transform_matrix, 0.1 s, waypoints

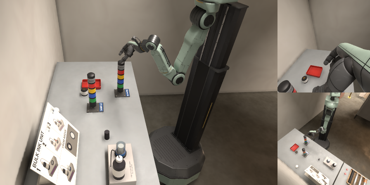R 483 -225 403, 60 -26 -76, -40 -91 0, 51, tips 20 8 149, 20 103 150, 8 53 89, -13 48 79. Base. Camera 1097 879 1106, -45 -64 -61, -85 52 8
matrix: 0.693 -0.405 0.597 0.483 -0.306 -0.914 -0.265 -0.225 0.653 0.001 -0.757 0.403; gripper: 0.051; thumb: 0.020 0.008 0.149; index: 0.020 0.103 0.150; middle: 0.008 0.053 0.089; ring: -0.013 0.048 0.079
base: 0.000 0.000 0.000

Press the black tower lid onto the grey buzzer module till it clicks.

done
